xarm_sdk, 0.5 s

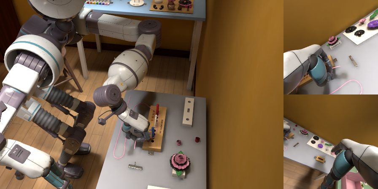R 398 -725 317, 0 0 -100, 99 -11 0, 119, tips 21 -14 152, 30 130 154, 6 130 155. L 583 -354 59, 0 0 -100, -100 -2 0, 0, tips 24 -49 133, 28 -63 135, 9 -56 79. Camera 725 -1035 988, -13 71 -69, 98 17 0
right.set_servo_cartesian([397.9, -725.4, 317.1, -179.8, 0.1, 83.6])
right.set_gripper_position(850)
right.move_thumb(21.3, -13.6, 151.9)
right.move_index(29.9, 129.6, 153.6)
right.move_middle(5.7, 130.3, 154.5)
left.set_servo_cartesian([582.9, -353.7, 58.6, -179.8, -0.1, -88.9])
left.set_gripper_position(0)
left.move_thumb(24.0, -48.5, 133.2)
left.move_index(28.0, -63.3, 135.2)
left.move_middle(8.8, -56.0, 78.6)

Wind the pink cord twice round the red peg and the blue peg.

right.set_servo_cartesian([398.2, -724.9, 317.5, -179.8, 0.1, 83.6])
right.move_thumb(21.2, -13.5, 151.9)
right.move_index(30.0, 129.5, 153.6)
left.set_servo_cartesian([564.0, -239.9, 59.1, -180.1, 0.2, -88.8])
left.move_thumb(26.9, -65.1, 123.2)
left.move_index(31.9, -47.5, 124.2)
left.move_middle(8.8, -55.1, 79.2)
